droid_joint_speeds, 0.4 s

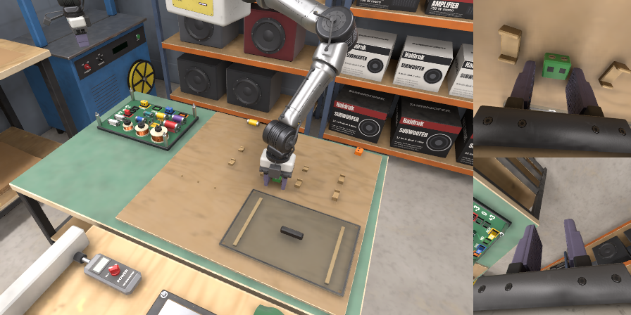R joints 75 79 -87 131 -100 83 -106, 360 -360 228, 0 0 -100, -38 -93 -1, 32. L joints 64 77 -105 85 86 -49 -151, 387 582 22, 0 1 -100, -33 94 1, 42. Torso joints 510. Base. Camera 1029 918 744, -60 -46 -66, -60 80 0

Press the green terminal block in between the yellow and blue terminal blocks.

[0.00, 0.00, 0.00, 0.00, 0.00, 0.00, 0.00, 0.66, 0.00, 0.00, 0.00, 0.00, 0.00, 0.00, 0.00, 0.98, 0.000, 0.000, 0.000, 0.000]
